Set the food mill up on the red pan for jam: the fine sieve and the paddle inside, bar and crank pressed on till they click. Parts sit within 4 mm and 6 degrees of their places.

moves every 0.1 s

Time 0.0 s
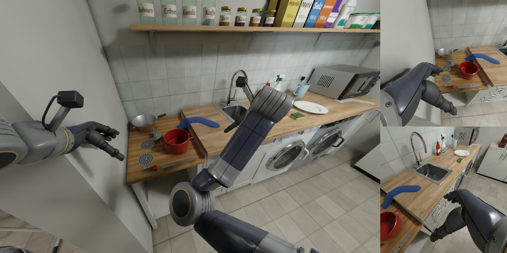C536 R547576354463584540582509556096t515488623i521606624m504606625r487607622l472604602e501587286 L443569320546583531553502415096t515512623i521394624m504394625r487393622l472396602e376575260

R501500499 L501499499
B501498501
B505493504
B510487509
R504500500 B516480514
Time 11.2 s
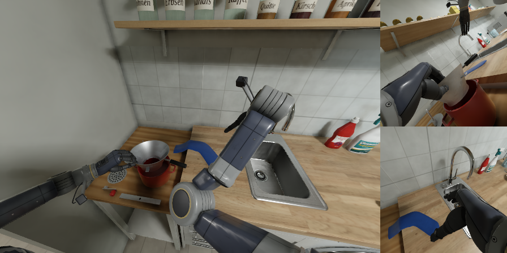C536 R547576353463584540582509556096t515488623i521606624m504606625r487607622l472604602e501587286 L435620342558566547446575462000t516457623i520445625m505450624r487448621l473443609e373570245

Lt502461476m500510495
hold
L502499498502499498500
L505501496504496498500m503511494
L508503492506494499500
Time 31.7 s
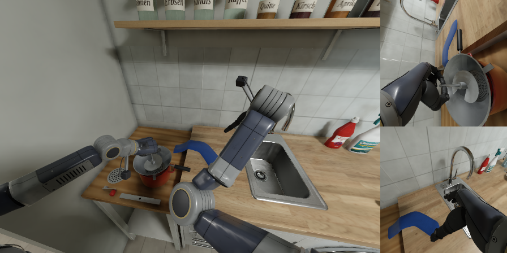C536 R547576353463584540582509556096t515488623i521606624m504606625r487607622l472604602e501587286 L451623359486585551407506464000t518464606i520447608m506455562r490457556l478458551e380578269

L501507498
L501501498
hold
hold
hold
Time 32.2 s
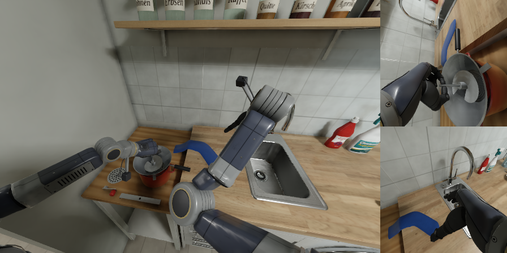C536 R547576353463584540582509556096t515488623i521606624m504606625r487607622l472604602e501587286 L451624359486585551407507464000t518464606i520447608m506455562r490457556l478458551e380579269

hold
L501499500
hold
L501499499
hold
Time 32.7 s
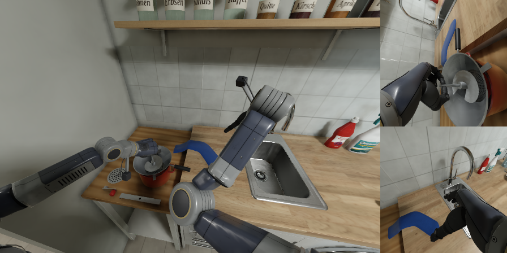C536 R547576353463584540582509556096t515488623i521606624m504606625r487607622l472604602e501587286 L451624359486585551407507464000t518464606i520447608m506455562r490457556l478458551e380579269

hold
L501501500
L502504502
L502506501
L502506499
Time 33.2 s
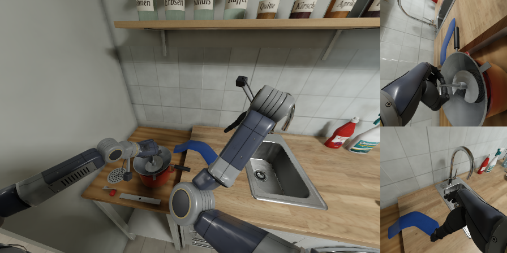C536 R547576353463584540582509556096t515488623i521606624m504606625r487607622l472604602e501587286 L451626360486585551407506464000t518464606i520447608m506455562r490457556l478458551e380580270

L501506499
L501505499
hold
hold
hold
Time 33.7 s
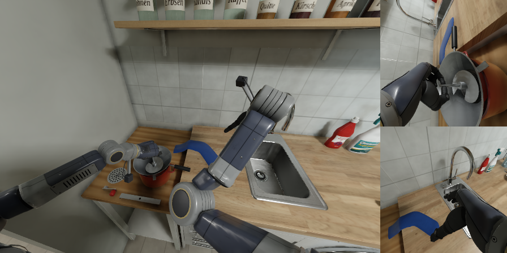C536 R547576353463584540582509556096t515488623i521606624m504606625r487607622l472604602e501587286 L451628360486585551407507464000t518464606i520447608m506455562r490457556l478458551e381582270

L500501498502500500500
L500504497503500499500
L500505497
L501504498
hold
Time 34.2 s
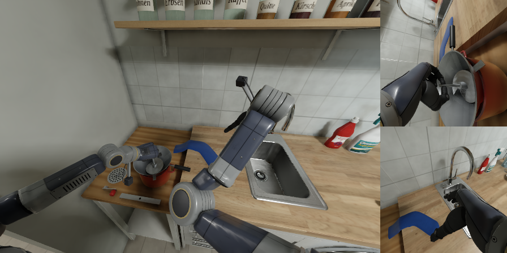C536 R547576353463584540582509556096t515488623i521606624m504606625r487607622l472604602e501587286 L451630360487584554407509465000t518464606i520447608m506455562r490457556l478458551e381584268

hold
Lt501496498i500505497
L501499499t500499499i500502499
Lt500501500i500499500
L501498499t500502500i500498500
L501494499t500504501i500497500e499494502
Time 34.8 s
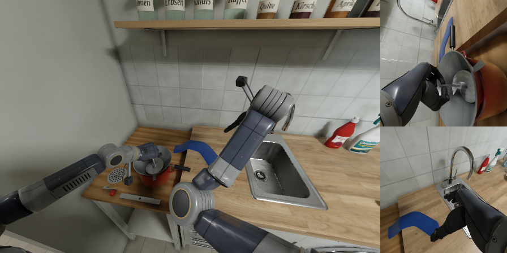C536 R547576353463584540582509556096t515488623i521606624m504606625r487607622l472604602e501587286 L451630359487584553407508464002t518466606i519445608m506455562r490457556l478458551e381584268

L501488499t500505501i500496500
L501481499t499512500i499486500m500501505r500502504l501502502
L501477498t499508500i498487500m500502507r500501504l500501503
L501478498t499504500m500501508r500502507l501502506
L501483499m500501507l500501504
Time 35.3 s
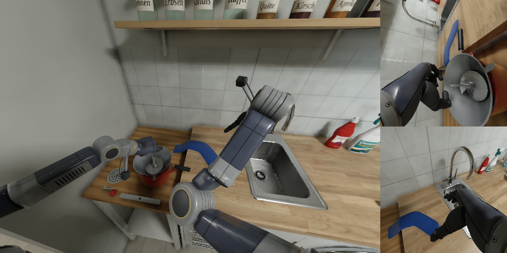C536 R547576353463584540582509556096t515488623i521606624m504606625r487607622l472604602e501587286 L451621359487584553407508464018t517476606i517431608m506457569r490459560l478460554e379579268

L501490499m500500505r500500504
Lr500500502l500500502
Lr500500502
Lm500500501
Ll500500501
Lt501502504i500496506m500500505r500500501
Lt501512513i500485515m499496522
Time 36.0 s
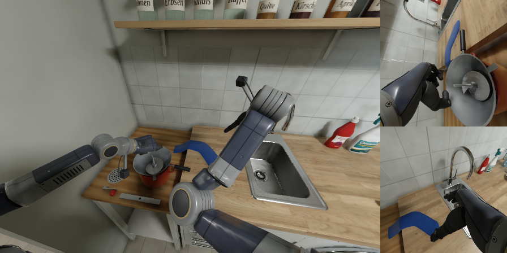C536 R547576353463584540582509556096t515488623i521606624m504606625r487607622l472604602e501587286 L451618359487584553407508464019t517477609i517428612m506457577r490459565l478461559e379578269

Lt502525517i501472516m498475542
Lt501532512i503470509m499451544l501500501
Lt498525505i505483503m501442529
Li506493500m502462510
Lt497505499i504497500m502479501
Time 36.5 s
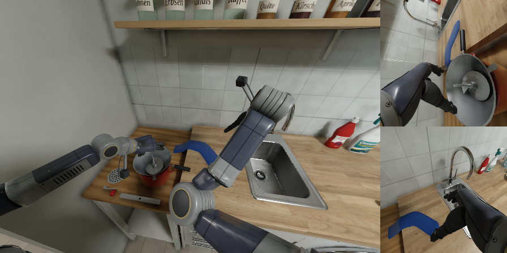C536 R547576353463584540582509556096t515488623i521606624m504606625r487607622l472604602e501587286 L451619359487584553407508464096t516511624i522396625m506399626r490459566l479461560e379578269

hold
Lm500496500
L500499498500499500500t500494501i501507501m500508500
L498499494499496498500t500489501i501512500m500512499
L495500490497492497500t500487501i500510500m500511500e497497493
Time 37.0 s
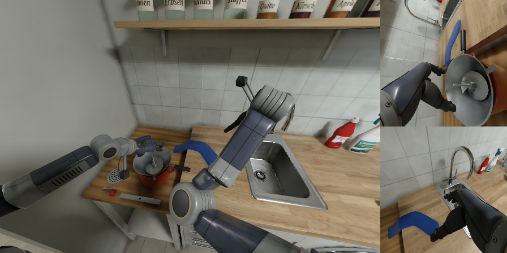C536 R547576353463584540582509556096t515488623i521606624m504606625r487607622l472604602e501587286 L450619358487585552409510460084t515504624i524406627m506403625r490459566l479461560e379578268

L491500485495489495500t500488500m500512500
L489500481494486494500t500488500i500507499m500512500
L488500480493484494500t500488500i500511500m500512500
L488500480492484494500t500487500i500512500m500512500
L488500480492484493500t500489500i500512500m500512500
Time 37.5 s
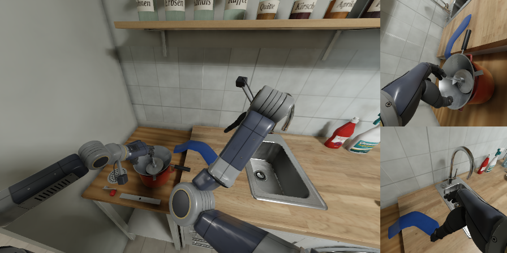C536 R547576353463584540582509556096t515488623i521606624m504606625r487607622l472604602e501587286 L443620348485592536424513436051t515486625i524419626m506421625r490459566l479461560e377579259

L488500481493484493500t500491500i500511500m500505500
L488500481493484494500t500498500i500505500m500505500
L488500481493484494500t500498500i500504500m500503500
L488500481493484493500m500502500e498501484
L488500480493484493500t500494499i500504499m500503499r500500499l500500499e499498485
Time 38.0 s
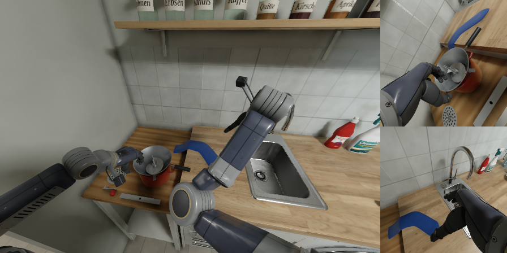C536 R547576354463584540582509556096t515488623i521606624m504606625r487607622l472604602e501587286 L437620338488597521446512416038t515480625i524428626m506428625r490459566l479461560e375582249

L488501480492484494500t500499500i500501500m500501500r500501500l500501500
L487503480492484494500t500499500
L487507480493484494500r500500501
L487514481493485494500i500499500
L489527482494486494500l500499500
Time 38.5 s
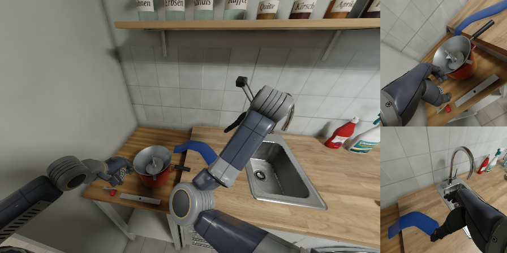C536 R547576354463584540582509556096t515488623i521606624m504606625r487607622l472604602e501587286 L430624327496600505475504403035t515478624i524429626m506428625r490460566l479462560e376584239

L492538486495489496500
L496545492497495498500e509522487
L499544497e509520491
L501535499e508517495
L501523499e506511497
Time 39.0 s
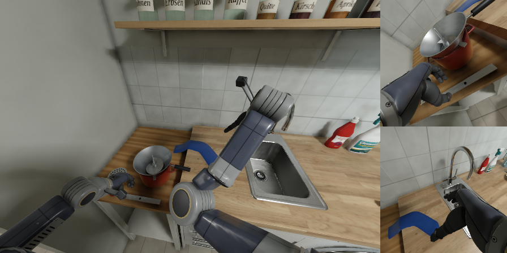C536 R547576354463584540582509556096t515488623i521606624m504606625r487607622l472604602e501587286 L428647324500600500484500401035t515478624i524428625m506428625r490460566l478461560e380596231

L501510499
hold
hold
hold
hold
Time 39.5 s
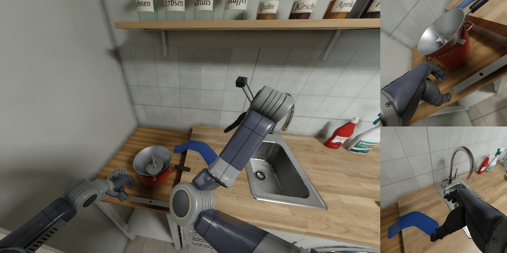C536 R547576354463584540582509556096t515488623i521606624m504606625r487607622l472604602e501587286 L427649324500600500484500401035t515478624i524428625m506428625r490460566l478461560e381597231

hold
L508499497500499500500
L516499495
L524498493
L528498492
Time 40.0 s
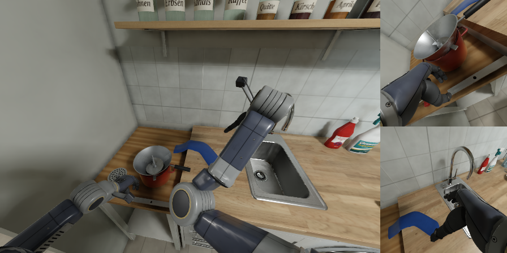C536 R547576354463584540582509556096t515488623i521606624m504606625r487607622l472604602e501587286 L435648322500600500485500401035t515478624i524428625m506428625r490460566l478461560e383600233

L526499492
L519499494500499500500
L511499496
hold
hold
hold
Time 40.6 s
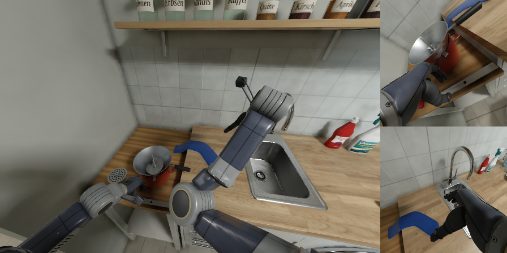C536 R547576354463584540582509556096t515488623i521606624m504606625r487607622l472604602e501587286 L442648320500600500486500401035t515478624i524428625m506428625r490460566l478461560e385605235

L501505499
L501512499
L501519499500501501500
L501523499
L501520498e501501498
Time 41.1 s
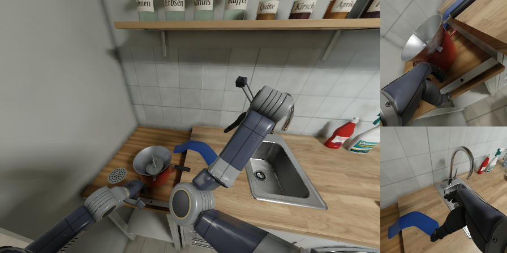C536 R547576354463584540582509556096t515488623i521606624m504606625r487607622l472604602e501587286 L442656320500600500485500401035t515478624i524428625m506428625r490460566l478461560e387607234

L501515498e497497501
L501508499e497498501
hold
L501499499
hold
Lt500496500i500504500m500504500
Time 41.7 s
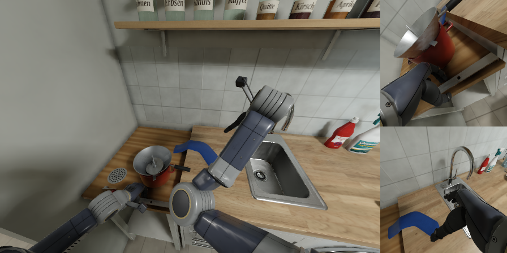C536 R547576354463584540582509556096t515488623i521606624m504606625r487607622l472604602e501587286 L442660320500600500485500401035t515478624i524428625m506429625r490460566l478461560e386607234

L501500499501500499500t500495500i500505500m500505500
L501501499t500495500i500505500m500505500
L501501499t500496500i500505500m500505500
Lt500496500i500505500m500505500
Lt500496500i500505500m500505500
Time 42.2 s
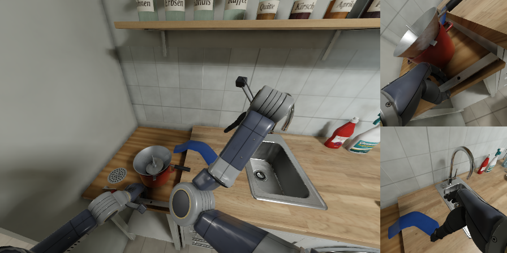C536 R547576354463584540582509556096t515488623i521606624m504606625r487607622l472604602e501587286 L442661320501600501485501401022t515472624i524435625m506436625r490460566l478461560e386607233

Lt500496500i500505500m500505500
Lt500499500i500501500m500501500
Lt500493498i499503499m500503499r500500499l500500499
Lt501486496i499505498m500505497r500500497l501500497
Lt501483495i499507498m499507497
L501498499r500500497
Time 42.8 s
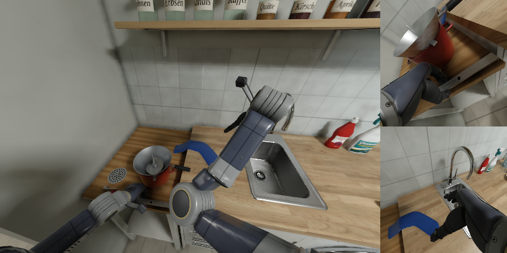C536 R547576354463584540582509556096t515488623i521606624m504606625r487607622l472604602e501587286 L442661320501600501485501401018t515470624i523438625m507438625r490460565l479461558e386607233

L500489497t501484495i499508498m499508497r500500497l501500498
L498477495r500500497l500500498
L496464492i499509497r500500497l500500498
L495454491500499500500r500500497l500500498
L495449500500495500500
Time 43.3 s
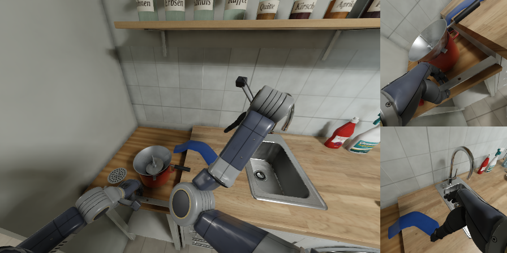C536 R547576354463584540582509556096t515488623i521606624m504606625r487607622l472604602e501587286 L440649318501600501485501401017t515470624i524438626m506438625r490460561l479460555e383600232

L497450513500491499500r500499497l500499498e490486532
L499454525500489498500
L500457534500487498500
L502459537500485499500r499499498l500499498
L503460538500485499500e504476559
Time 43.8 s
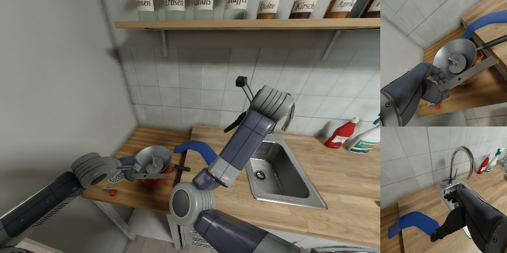C536 R547576354463584540582509556096t515488623i521606624m504606625r487607622l472604602e501587286 L439624329503600501505501400017t515470624i524438625m506438625r490459557l479460552e380593257

L502461538501485498500e508475552
L502464538501485498500r500498499e510475546
L502478536501486498500
L502494532501488499500
L502512519501493499500
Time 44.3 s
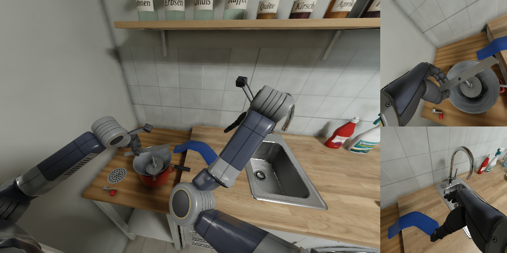C536 R547576353463584540582509556096t515488623i521606624m504606625r487607622l472604602e501587286 L440608350506600502532500405017t515470624i524438625m506438625r490457556l478459551e386583280

L501525506500497500500
L500528499e501514494
L500523498501500500500e500511493
L501513498
hold
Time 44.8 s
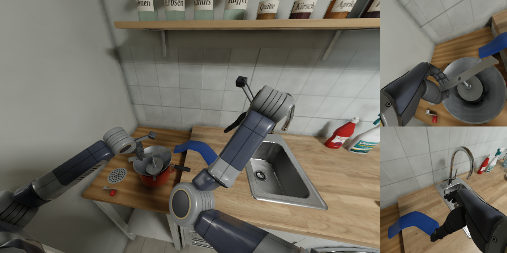C536 R547576353463584540582509556096t515488623i521606624m504606625r487607622l472604602e501587286 L440620353507600503536500407017t515470624i524438625m506438625r490457556l478459551e387589278

hold
hold
L502501499501500500500
L502504499502500499500
L502506499
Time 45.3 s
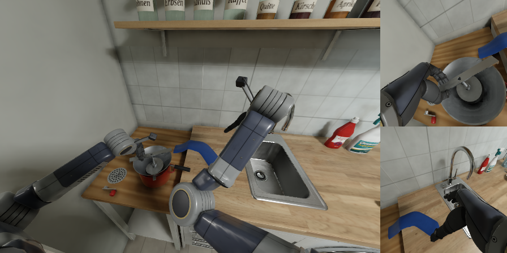C536 R547576353463584540582509556096t515488623i521606624m504606625r487607622l472604602e501587286 L440622353507600504536501407017t515470624i524438625m506438625r490457556l478459551e387590277

L501506499
L501506499
L501505498
hold
L501500499
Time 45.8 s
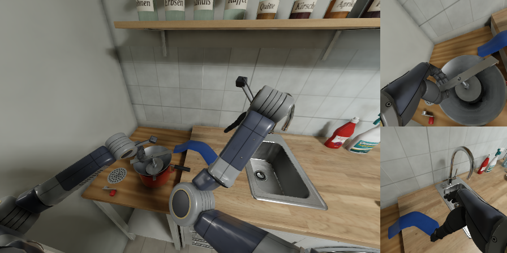C536 R547576353463584540582509556096t515488623i521606624m504606625r487607622l472604602e501587286 L440625353507600504536501407017t515470624i524438625m506438625r490457556l478459551e387592276

hold
hold
L502503498
L502507498
L502508498
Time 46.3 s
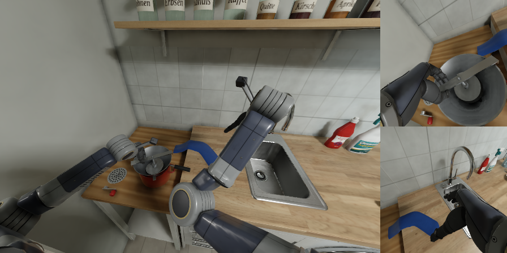C536 R547576353463584540582509556096t515488623i521606624m504606625r487607622l472604602e501587286 L440626353507600504536501407017t515470624i524438625m506438625r490457556l478459551e387593276

L501507499
L501503499
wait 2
Lt502488497i499506498m500506498
L501499499t501496499i500502499m500502499
L501498499t500501500i500499500m500499500
L501497499t500502500i500498500m500498500
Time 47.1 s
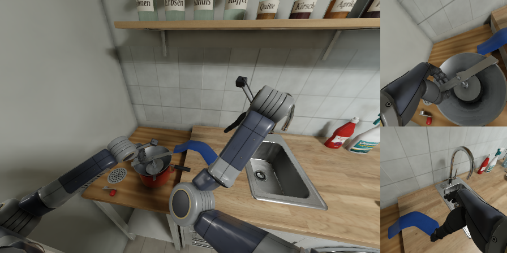C536 R547576353463584540582509556096t515488623i521606624m504606625r487607622l472604602e501587286 L440628353507600504536501407020t515472624i524437625m506437625r490457556l478459551e388594275

L503490498t500503500i500497500m500497500e500493505
L506484496500500501500t500504500i500496500m500496500e500489509
L514487491498500503500t500511500i500488500m500488500r500502504l500500503e505489516
L521494486497500505500t500511500i500487500m500486500l500501503e510491521
L521500488498500505500t500509500m500489500r500502507l501502506
